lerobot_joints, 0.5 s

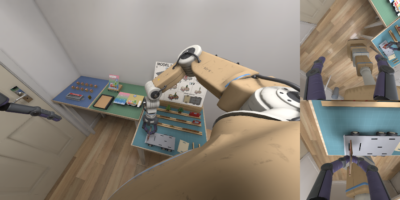R joints 85 29 -127 99 -45 4 -61, 302 -205 950, -18 19 -96, -78 -62 2, 0, tips 0 -6 145, 0 8 146. L joints 131 15 -106 94 -84 39 -105, 376 162 1306, 0 0 -100, 0 -100 0, 126, tips 0 75 146, 0 -74 147. Torso joints 699. Base. Head -36 48. Camera 80 -46 1566, 54 -39 -75, -59 -81 0
{"right_j1.pos": 85.3, "right_j2.pos": 29.4, "right_j3.pos": -126.8, "right_j4.pos": 99.0, "right_j5.pos": -45.3, "right_j6.pos": 4.0, "right_j7.pos": -60.9, "right_grip.pos": 0, "right_thumb_x.pos": 0.0, "right_thumb_y.pos": -6.3, "right_thumb_z.pos": 145.1, "right_index_x.pos": 0.0, "right_index_y.pos": 7.7, "right_index_z.pos": 145.9, "left_j1.pos": 131.4, "left_j2.pos": 15.4, "left_j3.pos": -106.3, "left_j4.pos": 93.8, "left_j5.pos": -83.8, "left_j6.pos": 39.1, "left_j7.pos": -105.2, "left_grip.pos": 100, "left_thumb_x.pos": 0.0, "left_thumb_y.pos": 74.6, "left_thumb_z.pos": 146.0, "left_index_x.pos": 0.0, "left_index_y.pos": -74.0, "left_index_z.pos": 146.6, "t1.pos": 698.6, "forward.pos": 0.0, "left.pos": 0.0, "turn_left.pos": 0.0, "pan.pos": -35.9, "tilt.pos": 48.0}

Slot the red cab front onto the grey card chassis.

{"right_j1.pos": 81.7, "right_j2.pos": 28.6, "right_j3.pos": -124.6, "right_j4.pos": 96.6, "right_j5.pos": -46.5, "right_j6.pos": 2.8, "right_j7.pos": -63.8, "right_grip.pos": 0, "right_thumb_x.pos": 0.0, "right_thumb_y.pos": 5.5, "right_thumb_z.pos": 139.3, "right_index_x.pos": 0.0, "right_index_y.pos": -9.9, "right_index_z.pos": 136.9, "left_j1.pos": 131.2, "left_j2.pos": 15.5, "left_j3.pos": -106.2, "left_j4.pos": 94.0, "left_j5.pos": -83.7, "left_j6.pos": 38.9, "left_j7.pos": -105.1, "left_grip.pos": 100, "left_thumb_x.pos": 0.0, "left_thumb_y.pos": 74.6, "left_thumb_z.pos": 146.0, "left_index_x.pos": 0.0, "left_index_y.pos": -74.0, "left_index_z.pos": 146.6, "t1.pos": 699.6, "forward.pos": 0.2, "left.pos": 0.1, "turn_left.pos": 0.0, "pan.pos": -35.9, "tilt.pos": 48.0}
